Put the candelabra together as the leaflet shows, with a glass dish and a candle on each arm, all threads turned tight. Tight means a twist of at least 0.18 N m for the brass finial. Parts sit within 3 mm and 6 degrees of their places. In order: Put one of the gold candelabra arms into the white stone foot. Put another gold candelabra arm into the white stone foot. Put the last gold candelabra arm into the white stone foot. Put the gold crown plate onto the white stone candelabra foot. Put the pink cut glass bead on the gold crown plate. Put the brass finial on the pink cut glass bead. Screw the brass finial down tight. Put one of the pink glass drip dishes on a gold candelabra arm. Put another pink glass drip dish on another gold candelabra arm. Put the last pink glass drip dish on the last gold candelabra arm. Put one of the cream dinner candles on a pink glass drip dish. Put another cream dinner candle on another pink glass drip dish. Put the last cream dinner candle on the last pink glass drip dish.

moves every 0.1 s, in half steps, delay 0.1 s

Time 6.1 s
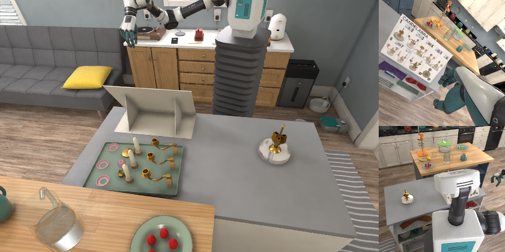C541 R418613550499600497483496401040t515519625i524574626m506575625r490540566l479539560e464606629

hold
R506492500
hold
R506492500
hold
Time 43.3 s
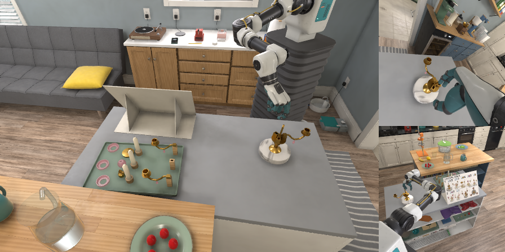C541 R586645432498600503563504422042t515518624i523575625m507575625r490540566l479539560e563591528

R496508518501472499500
R497506514500480500500
R499502510500488500500
hold
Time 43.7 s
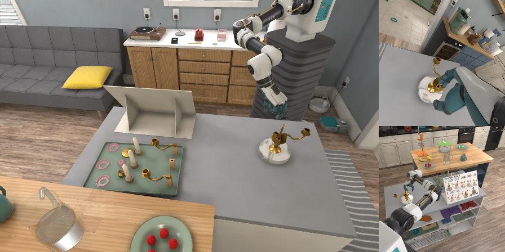C541 R585647435498600503577503436042t515518624i523575625m507575625r490540566l479539560e563593527

hold
hold
hold
B500498500
B499496500
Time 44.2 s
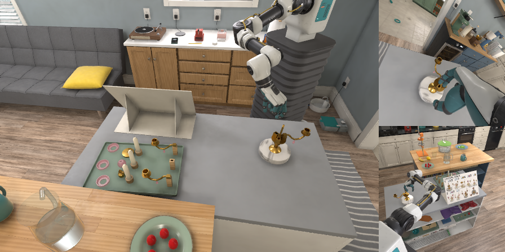C541 R584648436498600503578503438042t515518624i523575625m507575625r490540566l479539560e564593527

R500496503 B498493500
B496489499
B495485499
B495482499
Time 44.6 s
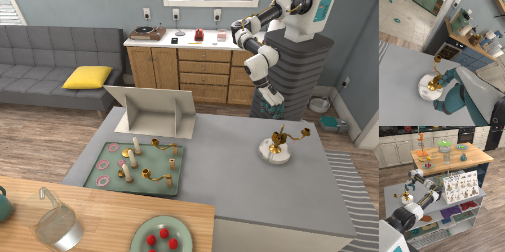C541 R581648435498600503578504438042t515518624i523575625m507575625r490540566l479539560e561593527

B495480499
B493477498
B492475498
B492472498
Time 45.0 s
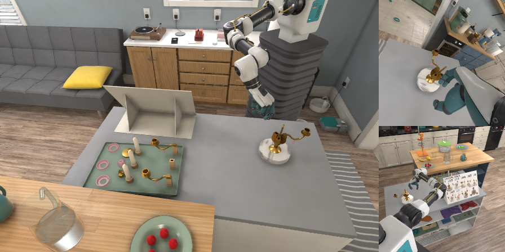C541 R570648434498600503578503437042t515518624i523575625m507575625r490540566l479539560e551593526

B491470498
B491468498
B490465498
B489463498
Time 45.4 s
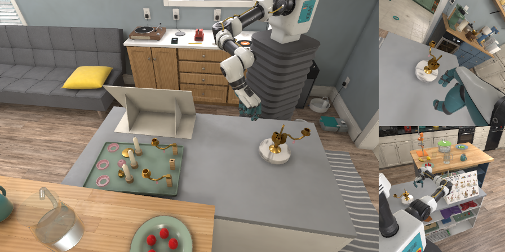C541 R558648433498600503578503437042t515518624i523575625m507575625r490540566l479539560e538593525

B489462498
B489461498
B488460498
B487458497
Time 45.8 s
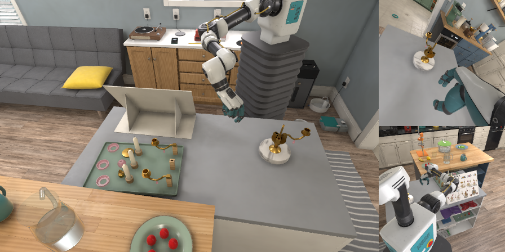C541 R538648431498600503577503436042t515518624i523575625m507575625r490540566l479539560e521593523

B488458497
B488458498
B487457498
B487457497
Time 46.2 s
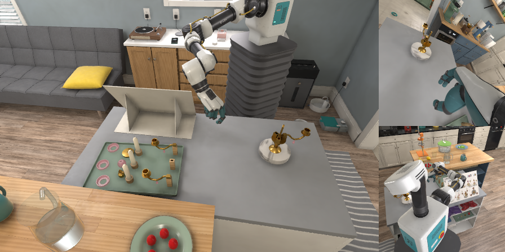C541 R520648430498600503577503436042t515518624i523575625m507575625r490540566l479539560e502593522

B488458497
B488459498
B488459498
B488461497
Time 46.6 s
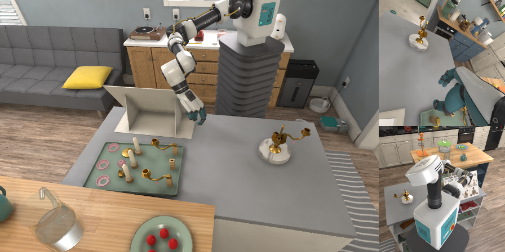C541 R498648428498600503576503435042t515518624i523575625m507575625r490540566l479539560e482593520

B489462497
B489463498
B490465498
B490467498
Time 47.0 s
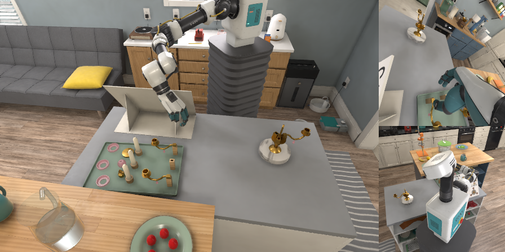C541 R480648427498600503576503435042t515518624i523575625m507575625r490540566l479539560e465593519

B491469498
B492472498
B493474498
B493477499
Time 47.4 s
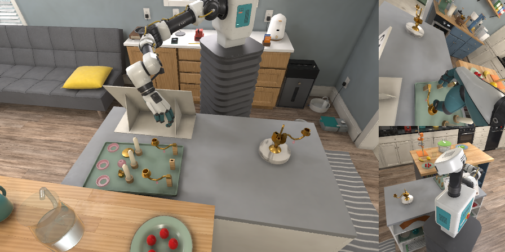C541 R466648426498600503575503434042t515518624i523575625m507575625r490540566l479539560e451593518

B494479499
B495482499
B496486499
B496489500
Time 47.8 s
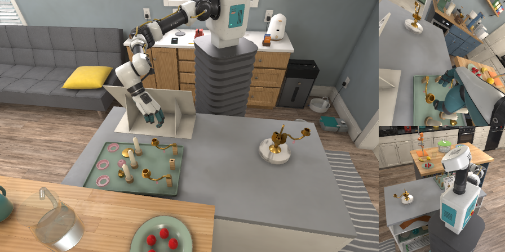C541 R456648425498600503575503434042t515518624i523575625m507575625r490540566l479539560e441592518

B497492500
B499495500
hold
hold
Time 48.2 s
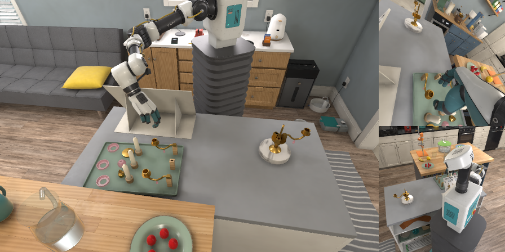C541 R453648425498600503575503434042t515518624i523575625m507575625r490540566l479539560e437592517

hold
hold
hold
R503512500
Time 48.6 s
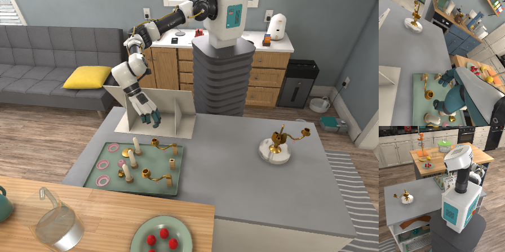C541 R454648425498600503575503434042t515518624i523575625m507575625r490540566l479539560e437593517

R503526494499498499500
R504544490497498497500
R504554487496496499500
R504560487496498499500
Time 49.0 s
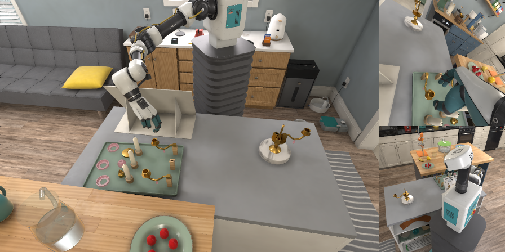C541 R454653423499600502576502435042t515518624i523575625m507575625r490540566l479539560e440599516

R504556490497498500500
R503544497
R504530501
R503512503
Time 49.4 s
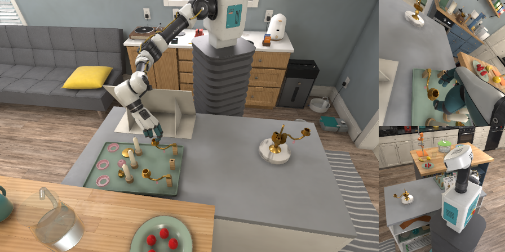C541 R454665421500600500577500436042t515518624i523575625m507575625r490540566l479539560e447609513

hold
hold
R500510503
R500526503
R501532501
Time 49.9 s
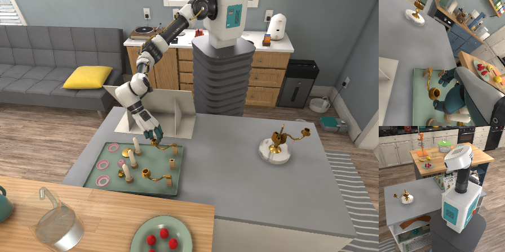C541 R454667421500600500577500436042t515518624i523575625m507575625r490540566l479539560e448611513

R501526501
R501514501
hold
hold
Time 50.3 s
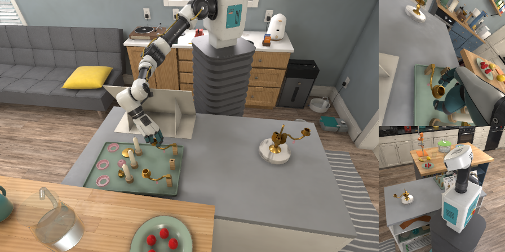C541 R454673421500600500577500436042t515518624i523575625m507575625r490540566l479539560e451614512

hold
Rt500512500i500488500m499488500
hold
Rt500512500i500488500m500489500
Rt501505498i500498499m500497498l500500499
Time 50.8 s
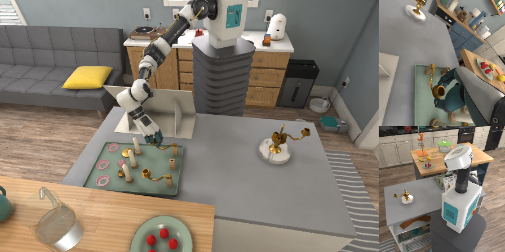C541 R454673421500600500577500436026t515526624i524567626m506568626r490540566l479539560e451614511

Rt502519493i499493497m500491495r500500497l500500497
Rt504531486i498487494m499485491l501500497
Rt503531487i498486495m499484492
R501498504500500500500t503530487i498484495m499482492r500500497l501501497
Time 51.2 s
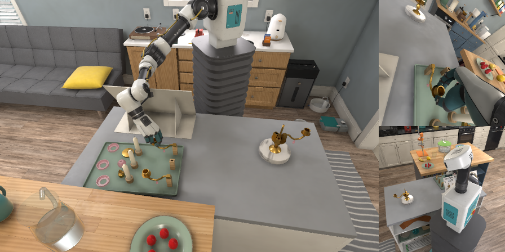C541 R454673421500600500577500436022t515530623i524566625m506567626r490540564l479539558e451614511

Rt503532486i497480493m500479491
Rr500500497
Rr500500497l500500498
R504498504501500499500t503531486i497481493m499481491l500500498
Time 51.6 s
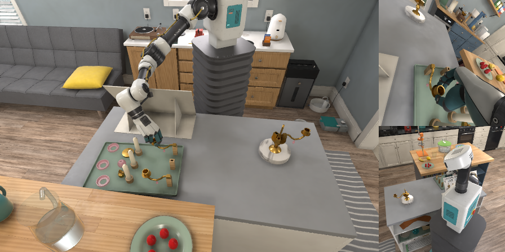C541 R454673421500600500577499436021t515530623i524566625m506567625r491540561l479540555e451614512

R501496504504500493500t503530487i497482494m499482492r499501497l500500498
R500496503506500486500t506529488i497483494l500501498
R500494503506498483500t506527489m500484493
R501492501506498486500m500485493r500501499
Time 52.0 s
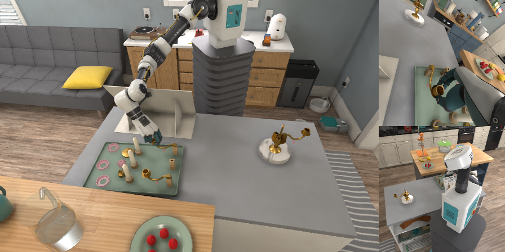C541 R454673421506600501576496435019t513531623i524565625m505565625r490541557l479540552e452613510

R503488503503500491500t506526490i497484494r500502499l500501499
R506484503
R504478504t506525491m500486494
R504474504m500494498
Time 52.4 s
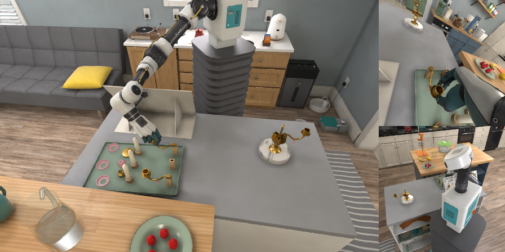C541 R454673421513599504576493436018t513531623i524565625m506564625r490542556l478541551e454612507

R504470504t505523491m500497499
R504462504t504521492m501500500
R501452504t504521493i498481495m500499501
R501448507t502509497i500494499m500497499
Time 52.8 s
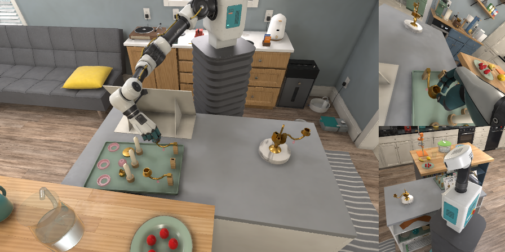C541 R454668420513599504576492436000t515543620i522558622m506555621r490543556l478542551e451611508

R500438506t501503500i500497501m500497500
R500432503t499485506i501507503m500507503r500498507l501498506
R501442501t499485505
R503464503
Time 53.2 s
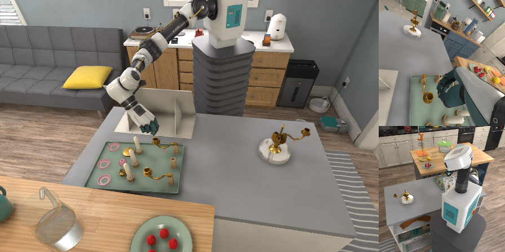C541 R454656421513599503576493436000t516545620i523556624m506555623r490542557l478541552e447605510

hold
Rr500500502l500500502
Rr500500502
R503496503r500500502l500500502
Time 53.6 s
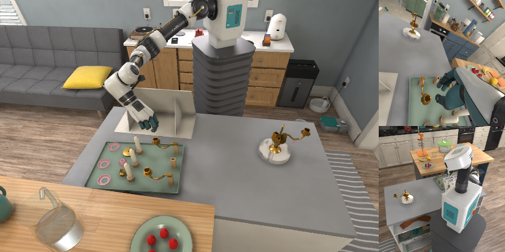C541 R454652421513599504576493436015t515532624i524562626m506562625r490541563l479540557e446603510

Rr500500502
hold
hold
R503506506499498504500t500490500i500510500m500510500
R506516508497494509500t500487500i500514500m500514500
